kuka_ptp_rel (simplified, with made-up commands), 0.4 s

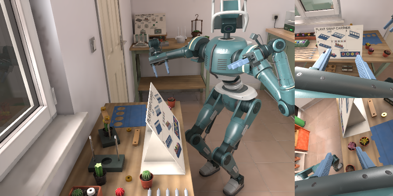R joints 66 50 -41 115 -81 82 8, 436 -123 1014, 18 64 -74, 82 -52 -25, 62. L joints 25 55 42 139 -84 97 -4, 341 302 1133, 79 -46 -40, -59 -75 -30, 64. Torso joints 304. Base. Camera 1224 983 1475, -47 -78 -41, -84 54 -6

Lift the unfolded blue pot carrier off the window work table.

R: PTP_REL {A1 -1.77, A2 1.26, A3 -6.12, A4 -3.36, A5 -18.04, A6 -2.63, A7 16.43}
R: GRIP(34.4)
L: PTP_REL {A1 -6.46, A2 -14.66, A3 5.06, A4 -0.23, A5 6.49, A6 -0.26, A7 -33.19}
L: GRIP(34.2)
